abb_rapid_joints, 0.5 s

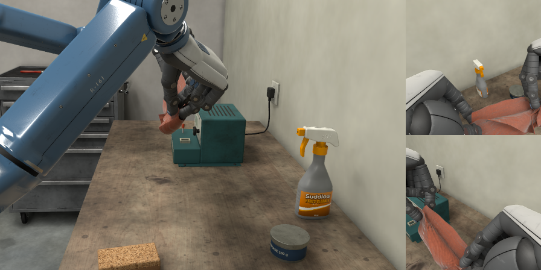R joints 49 23 -25 102 67 -90 26, 736 -50 277, -26 43 -86, 86 50 -1, 0, tips 21 56 177, 34 72 178, 9 76 178, -15 61 79, -31 59 72. L joints 65 46 -50 121 58 -82 71, 707 112 308, 1 -39 -92, -100 0 -1, 0, tips 21 -71 174, 22 -92 177, 9 -64 89, -14 -61 79, -31 -59 72. Torso joints 467. Camera 762 -856 469, 3 95 -30, 100 -2 4
T_ROB_R: MoveAbsJ [49.0,23.2,-25.0,102.1,66.9,-89.9,26.4], vmax, fine, tool0;
T_ROB_R: g_MoveTo 0.0;
T_ROB_R: Set_thumb [20.8,56.0,177.3];
T_ROB_R: Set_index [33.6,72.3,178.3];
T_ROB_R: Set_middle [9.2,75.7,178.5];
T_ROB_R: Set_ring [-14.5,60.8,79.3];
T_ROB_R: Set_little [-31.3,59.5,72.0];
T_ROB_L: MoveAbsJ [64.7,45.9,-50.1,120.9,58.1,-81.9,70.7], vmax, fine, tool0;
T_ROB_L: g_MoveTo 0.0;
T_ROB_L: Set_thumb [21.2,-70.7,174.4];
T_ROB_L: Set_index [22.5,-92.1,176.9];
T_ROB_L: Set_middle [8.8,-64.4,89.0];
T_ROB_L: Set_ring [-14.1,-60.8,79.3];
T_ROB_L: Set_little [-31.4,-59.4,71.9];
Set_torso [467.5];

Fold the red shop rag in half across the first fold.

T_ROB_R: MoveAbsJ [48.9,23.2,-25.1,102.0,66.8,-89.8,26.3], vmax, fine, tool0;
T_ROB_R: Set_thumb [22.9,74.5,171.1];
T_ROB_R: Set_index [31.6,64.2,175.8];
T_ROB_R: Set_middle [8.3,66.6,174.1];
T_ROB_R: Set_ring [-14.0,60.5,79.6];
T_ROB_R: Set_little [-30.7,59.4,71.9];
T_ROB_L: MoveAbsJ [65.2,45.7,-50.3,120.7,58.3,-82.6,70.3], vmax, fine, tool0;
T_ROB_L: g_MoveTo 0.1;
T_ROB_L: Set_thumb [22.8,-76.6,172.3];
T_ROB_L: Set_index [23.2,-85.1,175.0];
T_ROB_L: Set_ring [-14.4,-60.5,79.4];
T_ROB_L: Set_little [-30.9,-59.4,71.8];
